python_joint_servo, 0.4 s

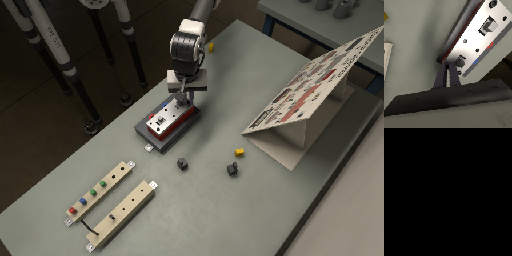R joints -58 90 85 121 87 94 161, 652 -22 101, 0 0 -100, -71 -71 0, 8. Torso joints 665. Base. Camera 1019 -389 823, -35 36 -87, 74 67 -2
arm.servo_j([-1.005, 1.571, 1.492, 2.118, 1.527, 1.638, 2.810])
arm.gripper.move(0.008)
torso.move(0.665)
base.move(0.000, 0.000, 0.000)

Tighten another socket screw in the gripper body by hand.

arm.servo_j([-1.006, 1.573, 1.488, 2.121, 1.523, 1.640, 2.806])
arm.gripper.move(0.023)
